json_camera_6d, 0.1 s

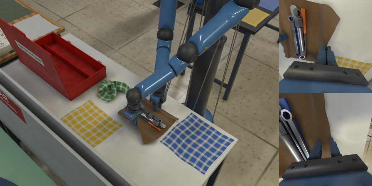R 102 84 1710, -2 69 72, 67 -53 53, 29. L -27 154 1538, -1 62 78, -67 57 -47, 8. Base. Camera 1305, 3 -69 -72
{"right": {"position": [0.102, 0.084, 1.710], "rotation": [-0.744, -0.495, 0.448, 0.668, -0.527, 0.526], "gripper": 0.029}, "left": {"position": [-0.027, 0.154, 1.538], "rotation": [0.741, 0.531, -0.412, -0.672, 0.575, -0.467], "gripper": 0.008}, "base": [0.000, 0.000, 0.000]}

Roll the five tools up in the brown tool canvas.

{"right": {"position": [0.102, 0.086, 1.712], "rotation": [-0.744, -0.495, 0.448, 0.668, -0.526, 0.527], "gripper": 0.029}, "left": {"position": [-0.027, 0.154, 1.538], "rotation": [0.741, 0.531, -0.412, -0.672, 0.575, -0.467], "gripper": 0.005}, "base": [0.000, 0.000, 0.000]}
